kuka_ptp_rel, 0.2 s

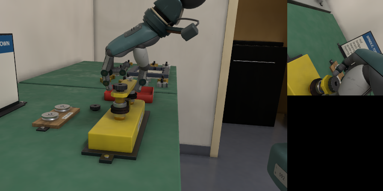R joints 23 -9 126 22 -22, 467 -169 126, 1 -25 -97, 99 -10 4, 29, tips 16 16 124, 16 77 126, 6 43 74. Torso joints 490. Camera 521 344 245, -19 -95 -26, -98 18 4

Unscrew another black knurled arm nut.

PTP_REL {A1 0.19, A2 -1.47, A3 1.61, A4 -0.33, A5 7.72}
GRIP(28.8)
